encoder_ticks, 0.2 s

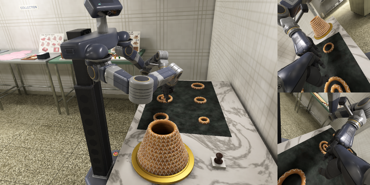R joints 34 87 -95 97 114 -60 -51, 388 -11 93, 0 0 -100, -28 96 0, 13, tips 15 27 125, 15 67 125, 7 43 74, -10 40 66, -21 39 60. L joints 55 49 -75 120 71 -85 -20, 362 83 92, 0 -1 -100, -28 96 -1, 13, tips 15 -28 124, 15 -67 125, 6 -43 74, -10 -40 66, -21 -39 60. Torso joints 579. Base. Camera 461 -1017 617, -21 88 -43, 98 21 -5
2431,3036,966,3154,3349,1370,1465,13,15,27,125,15,67,125,7,43,74,-10,40,66,-21,39,60,2673,2609,1199,3416,2861,1080,1819,13,15,-28,124,15,-67,125,6,-43,74,-10,-40,66,-21,-39,60,579,0,0,2048

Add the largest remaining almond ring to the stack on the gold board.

2326,3020,937,3096,3333,1410,1478,12,15,27,125,15,67,125,7,43,74,-10,40,66,-21,39,60,2820,2574,1147,3421,2870,1071,1720,13,15,-28,124,15,-66,125,6,-43,74,-10,-40,66,-21,-39,60,578,0,0,2048
